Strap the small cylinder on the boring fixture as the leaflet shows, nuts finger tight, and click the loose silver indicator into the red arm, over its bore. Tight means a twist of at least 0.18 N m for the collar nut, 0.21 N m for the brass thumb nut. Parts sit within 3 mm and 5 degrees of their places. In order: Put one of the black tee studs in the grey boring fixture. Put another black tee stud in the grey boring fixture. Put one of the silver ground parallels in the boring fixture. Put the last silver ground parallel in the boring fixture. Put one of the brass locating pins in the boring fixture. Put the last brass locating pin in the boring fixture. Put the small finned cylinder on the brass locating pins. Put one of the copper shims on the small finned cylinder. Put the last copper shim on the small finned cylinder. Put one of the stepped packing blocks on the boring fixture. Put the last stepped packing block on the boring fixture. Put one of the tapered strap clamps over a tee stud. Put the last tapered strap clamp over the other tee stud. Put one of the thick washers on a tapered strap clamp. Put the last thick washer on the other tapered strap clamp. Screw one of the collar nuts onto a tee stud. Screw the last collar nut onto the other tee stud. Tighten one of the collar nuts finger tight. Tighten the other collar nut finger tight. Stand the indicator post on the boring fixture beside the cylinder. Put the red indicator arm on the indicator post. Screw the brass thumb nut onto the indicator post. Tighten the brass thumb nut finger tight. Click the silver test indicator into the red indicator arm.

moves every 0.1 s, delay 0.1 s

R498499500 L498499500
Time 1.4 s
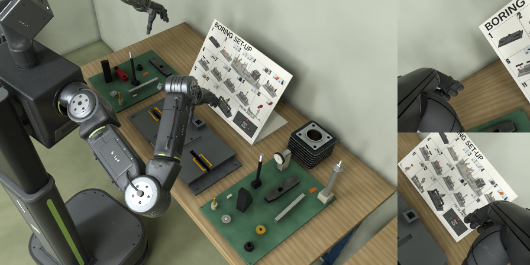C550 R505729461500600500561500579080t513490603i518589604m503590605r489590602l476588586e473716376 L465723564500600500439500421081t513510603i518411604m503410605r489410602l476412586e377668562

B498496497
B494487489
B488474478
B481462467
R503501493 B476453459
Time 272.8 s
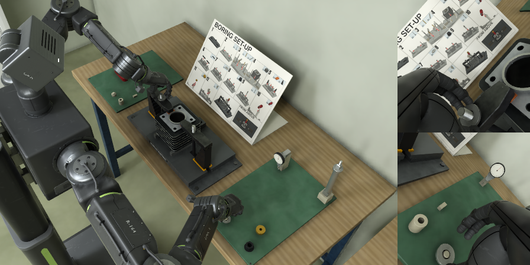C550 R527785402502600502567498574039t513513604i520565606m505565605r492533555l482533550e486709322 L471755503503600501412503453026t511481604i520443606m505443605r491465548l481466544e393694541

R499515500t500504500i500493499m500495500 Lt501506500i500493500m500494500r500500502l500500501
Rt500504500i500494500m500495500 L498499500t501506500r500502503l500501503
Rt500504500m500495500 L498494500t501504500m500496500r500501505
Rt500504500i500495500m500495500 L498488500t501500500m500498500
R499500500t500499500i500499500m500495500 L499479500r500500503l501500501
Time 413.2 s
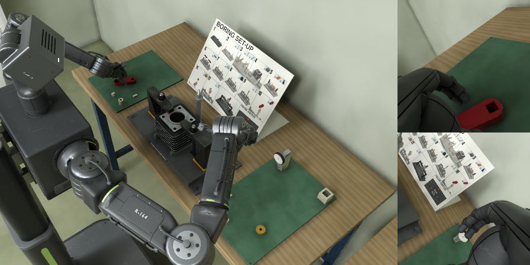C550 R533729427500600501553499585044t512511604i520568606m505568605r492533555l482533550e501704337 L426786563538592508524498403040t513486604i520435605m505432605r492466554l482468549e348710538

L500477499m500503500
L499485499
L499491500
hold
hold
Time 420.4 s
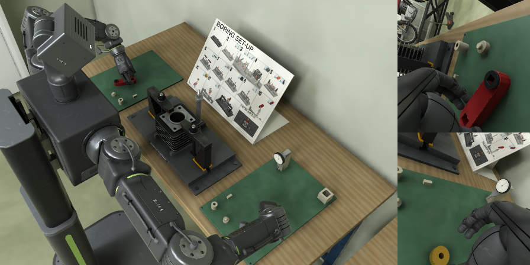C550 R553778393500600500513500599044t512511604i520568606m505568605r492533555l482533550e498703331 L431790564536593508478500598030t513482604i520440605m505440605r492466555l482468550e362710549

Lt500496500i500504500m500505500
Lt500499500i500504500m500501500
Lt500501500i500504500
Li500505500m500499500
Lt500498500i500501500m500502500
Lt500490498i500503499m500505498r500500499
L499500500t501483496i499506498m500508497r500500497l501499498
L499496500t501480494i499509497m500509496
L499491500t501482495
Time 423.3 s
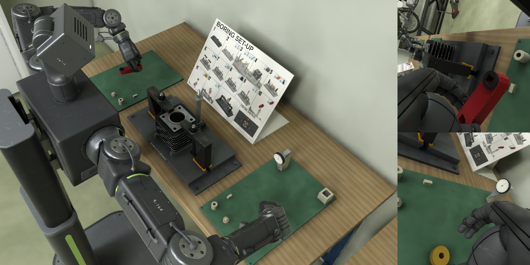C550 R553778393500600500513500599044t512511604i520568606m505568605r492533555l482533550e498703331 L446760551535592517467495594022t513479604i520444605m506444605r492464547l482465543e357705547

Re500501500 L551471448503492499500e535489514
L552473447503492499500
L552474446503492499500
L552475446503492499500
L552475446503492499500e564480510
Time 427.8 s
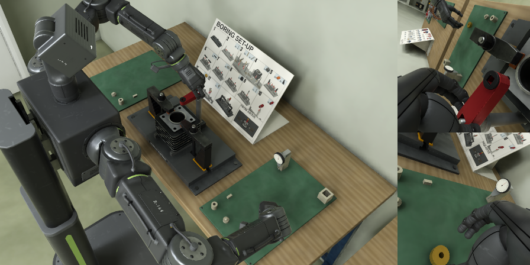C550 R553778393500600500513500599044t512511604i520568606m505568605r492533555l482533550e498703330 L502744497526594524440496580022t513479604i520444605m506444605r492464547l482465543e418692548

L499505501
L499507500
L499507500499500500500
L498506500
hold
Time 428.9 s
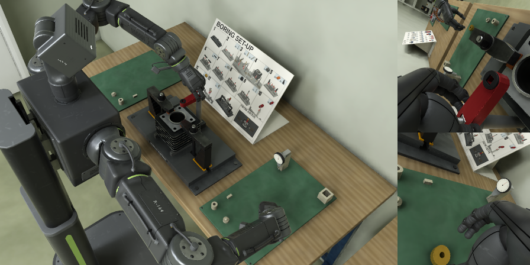C550 R553779393500600500512500599044t512511604i520568606m505568605r492533555l482533550e498704331 L502747497525595520440499580024t513480605i520444605m505443605r492464547l482465543e418695549

R499528501t500503500i500497500m500497500 Lt500501500i500498500m500498500
R498527501500500500500t500505500i500495500m500495500 Lt500502500i500498500m500498500
R498523500t500505500i500495500 Lt500503500i500497500m500497500
R498515500t500505500i500494500m500495500 Lt500506500i500493500m500493500r500502502l500500501
Rt500504500i500494500m500495500 L498498500r500502505l500502504
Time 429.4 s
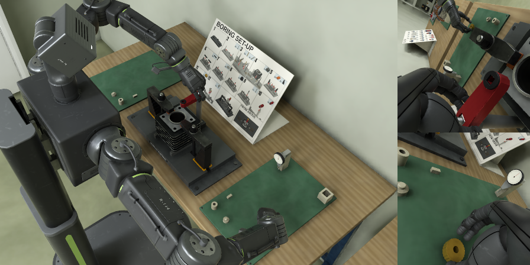C550 R553790393500600500513500599032t512517604i520561606m505562605r492533555l482533550e502706333 L502747497525595520440499580035t513485605i519438605m506437606r492465548l482465543e418695549

Rt500504500i500494500m500495500 L498493500t500503500r500502505l500501503
Rt500504500i500494500m500495500 L498485500r500500503l501502503e499490499
Rt500504500i500494500m500495500 L499475500r500500502l501501503
Rt501500500i500498500m499500500 L499467500r500500502l501501503
Rt501505499i500497499m500499499 L499465500l500500502
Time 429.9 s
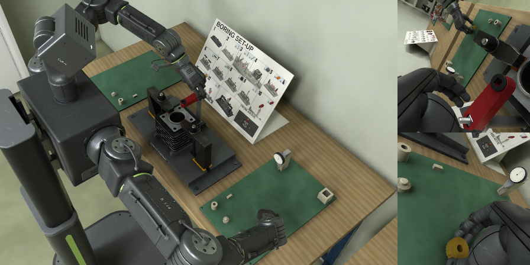C550 R553790393500600500513500599025t512519605i520556606m505557605r492533555l482533550e502706334 L502741497525595520440499580039t513487605i520435605m506435606r492466553l482468548e417691549

Rt501510497i499496498m500497498r500500498l500500498 L498470500r500500502
Rt501510498l501500498 L498479500l500500501
Rt500510498i499494499m500496499r500500497
R499495501l501500498 Lr500500501
R499490501t500509498r500500498
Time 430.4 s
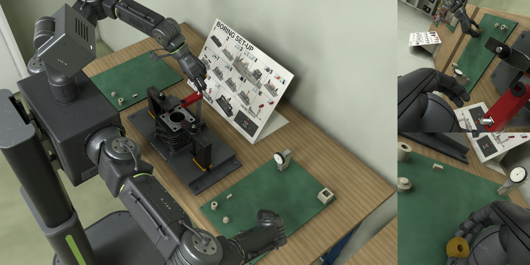C550 R553790393500600500513500599023t512520604i520556606m505557605r492533552l483533548e502706334 L502733497525595520440499580039t513487605i520435605m506435606r492466555l482468550e417688548

R499483501i499494498m500495499r500500498l500500498
R499477500
R499476500t501509498r500500498l500500498
R499480500
R499487500
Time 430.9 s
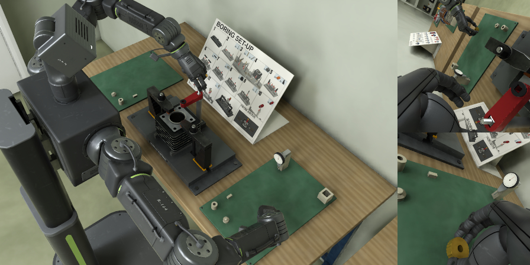C550 R553783393500600500513500599023t512520604i520555605m505557605r492533550l482533545e500704332 L502733497525595520440499580039t513487605i520435605m506435606r492466555l482468550e417688548

Rm500496499r500501498l500501498
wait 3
Rr499501499l500501500
hold
R498498501
hold
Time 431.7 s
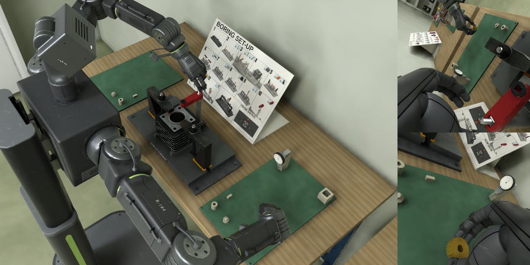C550 R553781393500600500513500599023t512520604i520555605m505557605r491535547l482535543e499704331 L502733497525595520440499580039t513487605i520435605m506435606r492466555l482468550e417688548

hold
hold
hold
R495496508500499500500 L494499507499496501500
R491492517500497500500 L488498514499492501500
R484484533500493500500 L480498525498485502500
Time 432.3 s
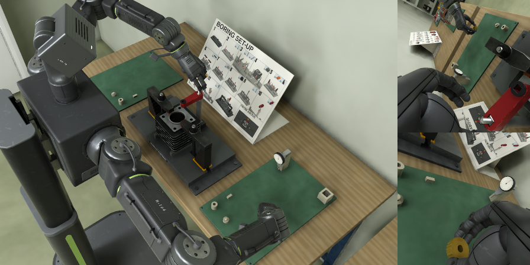C550 R552780396500600500511500599023t512520604i520555605m505557605r491535547l482535543e499704331 L501733499523595521436499577039t513487605i520435605m506435606r492466555l482468550e415688549

R478477547500490500500 L473497534496480503500e465495509
R473472557500488500500 L469497540495477504500
R470469563500487500500 L467496542495475504500
R469468565501486500500 L467497542495475504500
R469468566501486500500 L467496543494474504500
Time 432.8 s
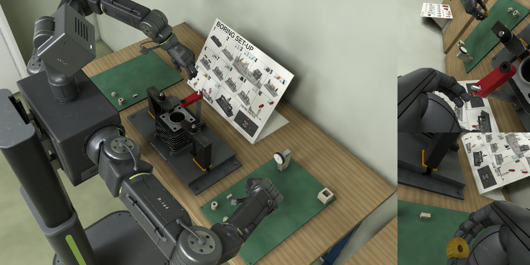C550 R543771415500600500497500600023t512520604i520555605m505557605r491535547l482535543e505705335 L490732513514597520418500557039t513487605i520435605m506435606r492466555l482468550e400687552

R469468566501486500500 L467497543494474504500
R468468567501486500500 L466497543494474503500
R468468566500486500500 L466497543494475503500e456505500
R468468566500486500500 L466496543494475502500
R468468566500486500500 L466496543493475502500
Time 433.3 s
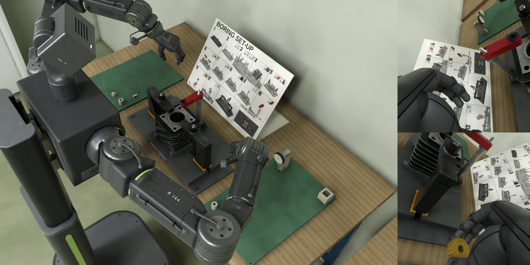C550 R531759441500600500478500598023t512520604i520555605m505557605r491535547l482535543e517708348 L477731529504599515403500526039t513487605i520435605m506435606r492466555l482468550e383690553

R469468566501486500500e535498558 L466496543493474501500
R469468566501486500500e532496561 L466497543493474501500
R469468566501486500500e529492567 L466497543494474500500
R468468566501486500500 L466497543494474500500
R468468565501486500500t502509498i500496499m500495498r500501500 L466497542494475499500
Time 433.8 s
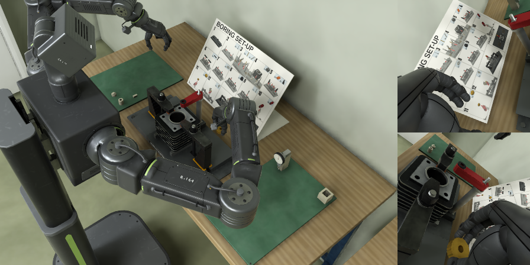C550 R518746469499600500458500591023t512520604i520555605m505557605r491535547l482535543e529706372 L463730547500600505401500488039t513487605i520435605m506435606r492466555l482468550e367695550

R469468565501486500500 L470497536495478499500
R469468565501486499500 L476497529496483499500
R469470564501486499500 L485498518498489500500
R471474560501487500500e497488572
R477487546501490500500
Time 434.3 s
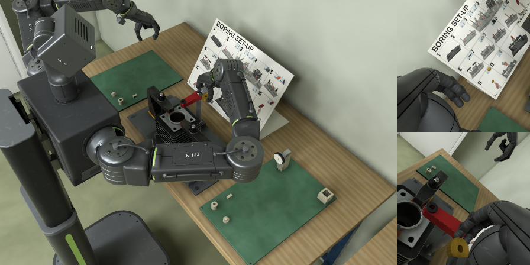C550 R508736492500600500444500583023t513520604i520555605m506556605r491536547l482535543e532703401 L456729556500600500405500470039t513487605i520435605m506435606r492466555l482468550e359698548

R485500530501493500500
R492507514 L499499498500500500500
hold
hold
hold
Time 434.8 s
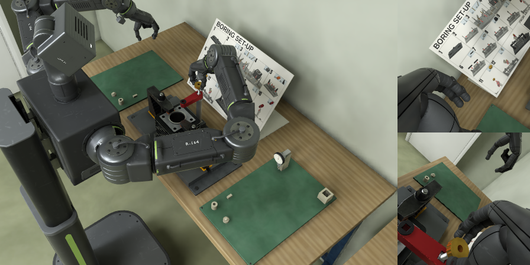C550 R504736500500600501439499579023t513520604i520555605m506556605r491536547l482535543e531703410 L456729556500600500405500470039t513487605i520435605m506435606r492466555l482468550e359697547

hold
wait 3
R501499497 L501498497
L501498496
R501499497
hold
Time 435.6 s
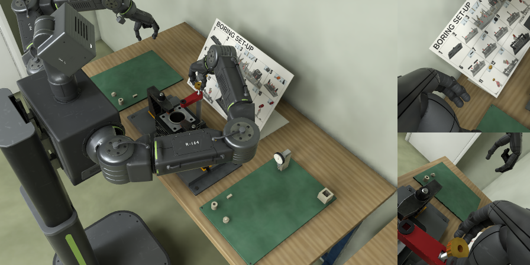C550 R504736499500600501439499579023t513520604i520555605m506556605r491536547l482535543e531703409 L456729556500600500405500470039t513487605i520435605m506435606r492466555l482468550e359697548

Rt499509498
hold
hold
hold
R500500498
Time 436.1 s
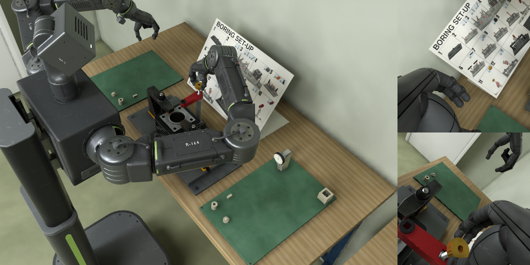C550 R504736499500600501439499579023t512520604i520555605m506557605r491536547l482535543e531703409 L456729556500600500405500470039t513487605i520435605m506435606r492466555l482468550e359697548

R499501497501500500500
R499502496
R499503496
R500503497501501500500
R500504498
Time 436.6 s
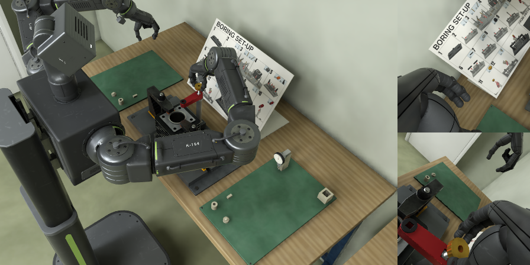C550 R504737499500600502439499579023t512520604i520555605m506557605r491536547l482535543e531703408 L456729556500600500405500470039t513487605i520435605m506435606r492466555l482468550e359697548

R500505499t501509498
R500506499
R500506498
R500506498
R499506498
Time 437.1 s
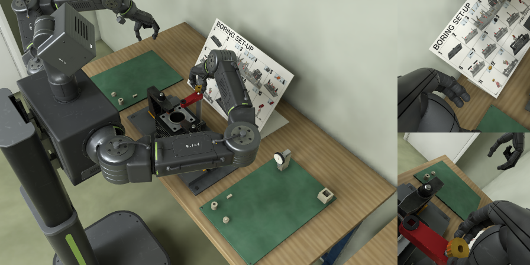C550 R504740499500600502439498579023t512520604i520555605m506557605r491536547l482535543e531705408 L456729556500600500405500470039t513487605i520435605m506435606r492466555l482468550e359697548

R499505499
hold
R500501499
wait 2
R501500498499506500500
R502500498498515500500
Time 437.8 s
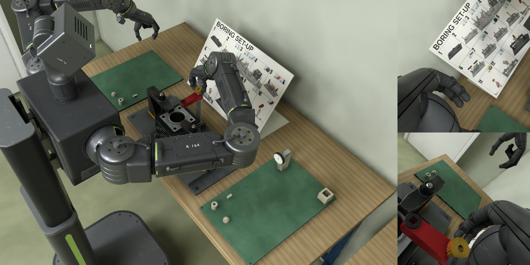C550 R504741499500600502439498580023t512520604i520555605m506557605r491536547l482535543e531705408 L456729556500600500405500470039t513487605i520435605m506435606r492466555l482468550e359697548

R502501498498532500500
R501501498499548500500
R500500498500559500500e500477493
R500500498500565500500t502509498i499496499
R500500498501567500500
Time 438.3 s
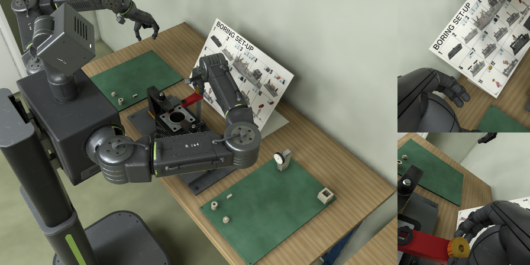C550 R504741498500600499494501600023t512521604i521555605m506558605r491536547l482535543e531699405 L456729556500600500405500470039t513487605i520435605m506435606r492466555l482468550e359697548

R499500498501568499500e492470527
R500500499502568499500e484453538
R500499499501565498500t501506499i499496499m500495498e476439545
R501499498501548498500t500502500i500499500m500498500e476446536 L500499499
Rt500499500i500501500m500501500e481461523
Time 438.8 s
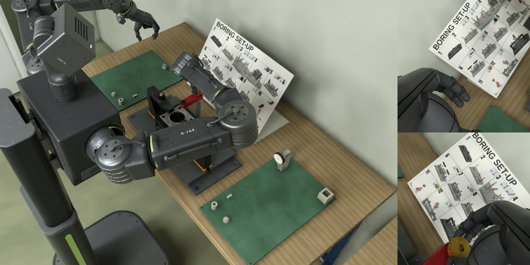C550 R504741499499600499566501575023t513521604i520555605m506557605r491536547l482535543e526683417 L456729556500600500405500470039t513487605i520435605m506435606r492466555l482468550e359697548

R501499498500511499500t500499500i500502500m500502500
R501499498500499499500t500499500i500502500m500502500e495488502
R501499498500484500500t501498500i500503500m500503500e504500488
R500499498500468500500t500495500i500508500m500505500r500500501l500500501
R500500498500457500500t500492500i500510500m500508500r500499504l500499503
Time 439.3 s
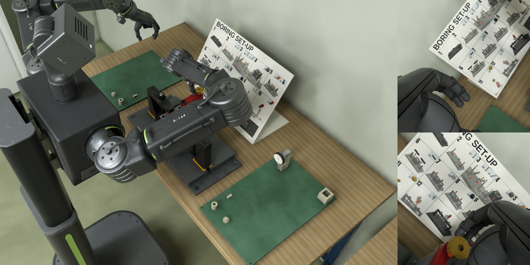C550 R504741498500600500572500569029t513518604i521559605m506561605r491536547l482535543e524678416 L456729556500600500405500470039t513487605i520435605m506435606r492466555l482468550e360697548

R500500498501451500500t500494500r500499503e512512467
R500499498501448500500i499504500r500499506l501498503
R500499499501450500500m499501500l501499503
R501499502501463500500l501499503
R501499505502478500500r500500502
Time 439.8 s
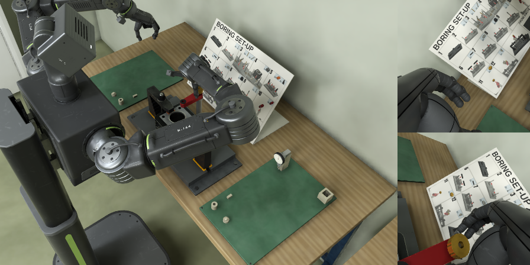C550 R504741498500600499517501599043t513511604i520568605m505568605r492534554l482533548e528682406 L456729556500600500405500470039t513487605i520435605m506435606r492466555l482468550e359698548

R501499507
R499500507l500500501
R495500508
R491500510
R490500512
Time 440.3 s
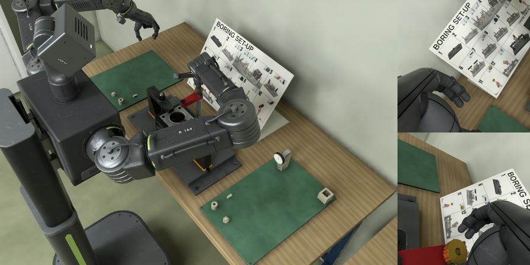C550 R504741501500600500504500600045t512510604i520568605m505568605r492534555l482533550e528684409 L456729556500600500405500470039t513487605i520435605m506435606r492466555l482468550e360698548

R492499514500500500500
R496499514e496498516
R501500514t501507500e497499513
R507500513t500510500e498500510
R512500510t498513500
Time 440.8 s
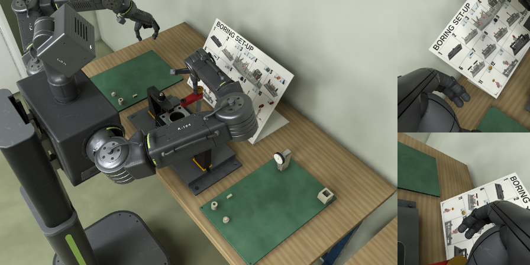C550 R502741506500600500504500600053t516502604i520568605m505568605r492534555l482533550e527683414 L456729556500600500405500470039t513487605i520435605m506435606r492466555l482468550e360697548

R516500504t495515500
R518500499t492517500
R517500493t487517500
R514500488t484516499
R510501485t479515499
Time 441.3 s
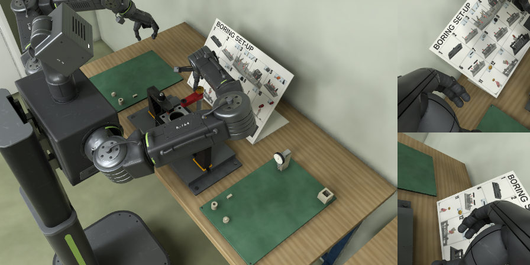C550 R505741507500600500504500600047t529508604i520568605m505568605r492534555l482533550e528684413 L455729556500600500405500470039t513487605i520435605m506435606r492466555l482468550e360697548

R506501485t476514499
R501501487t474511498
R497502489t472507498
R498502492t471502498
Rt472499498
